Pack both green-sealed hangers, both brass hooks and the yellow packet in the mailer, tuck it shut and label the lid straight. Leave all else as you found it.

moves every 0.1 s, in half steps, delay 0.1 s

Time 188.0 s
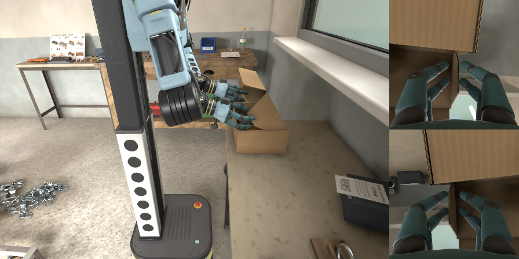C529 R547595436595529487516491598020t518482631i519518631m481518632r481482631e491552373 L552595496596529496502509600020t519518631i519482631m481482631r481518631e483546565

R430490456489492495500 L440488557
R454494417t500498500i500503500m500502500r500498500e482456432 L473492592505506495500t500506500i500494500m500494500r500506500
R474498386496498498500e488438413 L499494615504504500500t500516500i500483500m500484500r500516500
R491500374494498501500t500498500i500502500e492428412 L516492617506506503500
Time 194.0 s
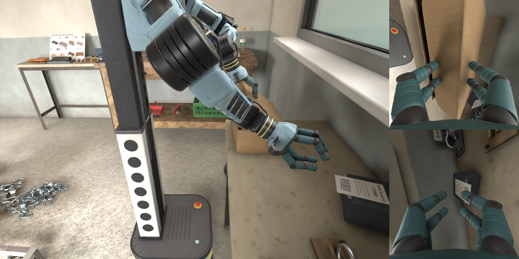C529 R578590368583542463462591518025t518479631i519520631m481520632r481480631e496517343 L551587465546589496588454493054t519534631i519465631m481464631r481534631e536527543

L468536504498500486500i500501500m500502500
L458516505499500510500
L454512505502500530500
L454520505503500542500i500502500r500498500
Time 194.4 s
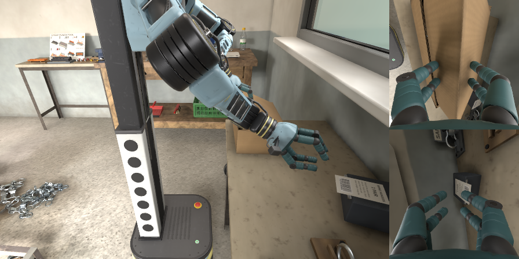C529 R578590368583542463462591518025t518479631i519520631m481520632r481480631e496517343 L548593466555584495583445493056t519536631i519465631m481465631r481536631e534531541

L460534505503500542500t500494499i500507499m500506499r500492499
L468546504503500540500t500493499i500509499m500508499r500489499
L478554503502500532500t500493499
L484554504501502524500t500493499i500506499m500507499r500491499
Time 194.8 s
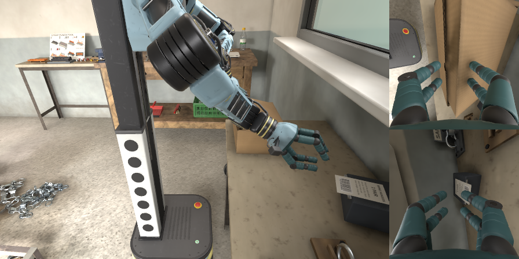C529 R578590368583542463462591518025t518479631i519520631m481520632r481480631e496517343 L541598466536593497593464492047t519533631i519470630m481470630r481533631e533532542

L492540503t500499500i500500501m500501500r500497500
Lt500502501i500497501m500497501r500501500
L496510502500500504500t500506501i500492501m500491501r500506501
Li500492501r500507501
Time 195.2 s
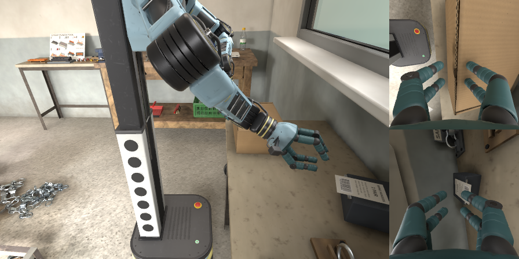C529 R578590368583542463462591518025t518479631i519520631m481520632r481480631e496517343 L539605466526596497596474491041t519530631i519473631m481473630r481529631e532533542

Lt500505500i500494500
Lt500502500i500497500r500505500
hold
hold
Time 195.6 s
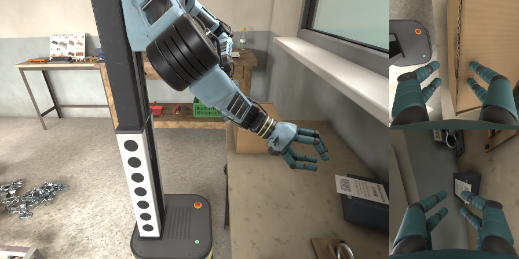C529 R578590368583542463462591518025t518479631i519520631m481520632r481480631e496517343 L539605467525597498596475491053t519535631i519466631m481466631r481535631e532533542

Lr500501500
Lr500499500
L500502502r500498500
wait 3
R524516497 L500474504
R549534492 L507448507
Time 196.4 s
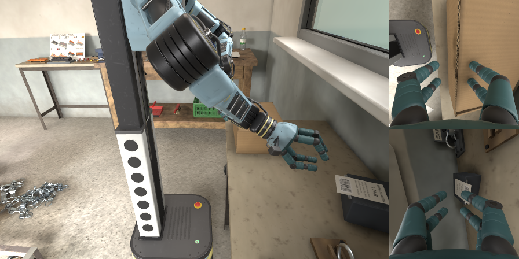C529 R578590368583542463462591518025t518479631i519520631m481520632r481480631e496517343 L539605467526597498596474491053t519535631i519465631m481466631r481535631e532534542

R569550490 L530436519
R572558494 L556444534500500502500
R556564512500502500500 L582458547
R538564528 L597468555500500504500
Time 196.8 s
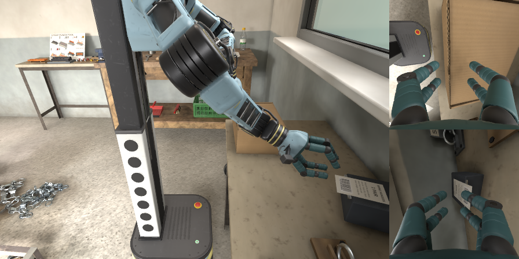C529 R587597366583542463462591518025t518479631i519520631m481520632r481480631e501522347 L543597468525597497596475491054t519535631i519465631m481466631r481535631e534530545

R518550530 L606474560
R507528521 L610476562500500504500
L612478561
L612476561500500502500
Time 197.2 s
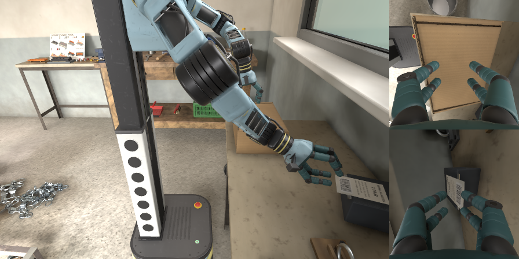C529 R592605370582542462462591518025t518479631i519520631m481520632r481480631e506529354 L559593477523597498597477491054t519535631i519465631m481466631r481535631e535523552

L612478561500500504500
L606478560
L578484543
L543488527
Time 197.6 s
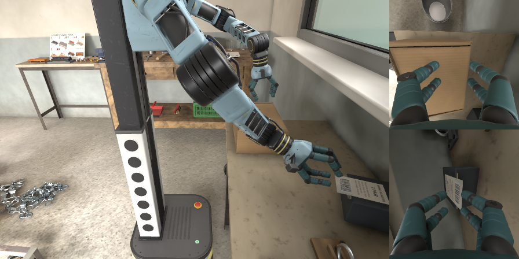C529 R592606370582542462462591518025t518479631i519520631m481520632r481480631e506529354 L577590486520598498597479491054t519535631i519465631m481466631r481535631e535518556

L516494512
hold
hold
hold
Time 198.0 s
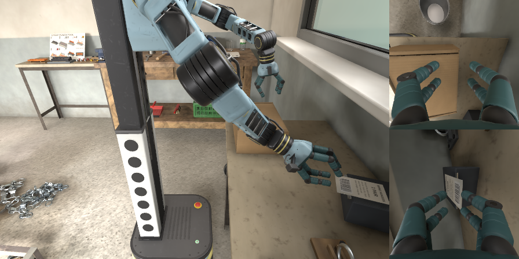C529 R592606370582542462462591518025t518479631i519520631m481520632r481480631e506529354 L582589489520598498597480491054t519535631i519465631m481466631r481535631e535516556

R506514497
R515528492500498500500
R527536487
R532532482
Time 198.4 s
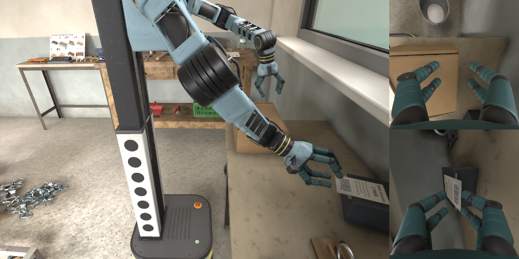C529 R593607370582542462462591518025t518479631i519520631m481520632r481480631e506530355 L582589489521598498597479491054t519535631i519465631m481466631r481535631e535516556

R527520487
hold
R504502498
Rt500505500i500495500m500494500r500505500
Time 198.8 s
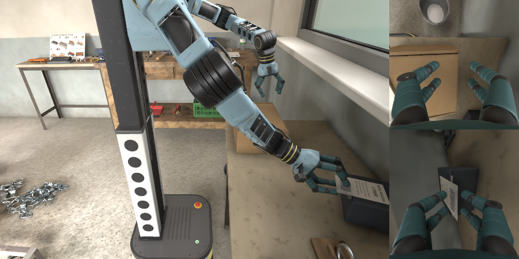C529 R597612367583542463462591518025t518479631i519520631m481520632r481480631e508532358 L583589489521598498597479491054t519535631i519465631m481466631r481535631e535516556

hold
Rt500505500i500495500m500494500r500505500
Rt500505500i500495500m500494500r500505500
Rt500505500i500495500m500494500r500505500
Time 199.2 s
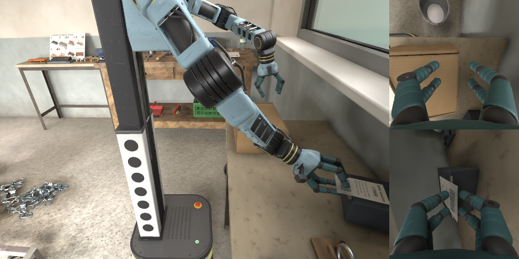C529 R597612367583542463462591518016t518484631i519516631m481515632r481484631e509532358 L582589489521598498597479491054t519535631i519465631m481466631r481535631e535516556

Rt500505500i500495500m500494500r500505500
Rt500505500i500495500m500494500r500505500
Rt500505500i500495500m500494500r500505500
Rt500505500i500495500r500505500
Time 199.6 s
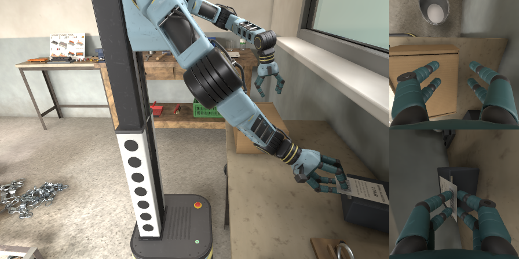C529 R598612367583542463462591518004t518490631i519511631m481508632r481490631e509532358 L582589489521598498597479491054t519535631i519465631m481466631r481535631e535516556

Rt500501500m500498499r500501500
R500496500t500505498i500494497m500491496r500507497
R504480498t500508495i500488493m500485492r500513493
R508458497t500511494i500485492m500482490r500517491
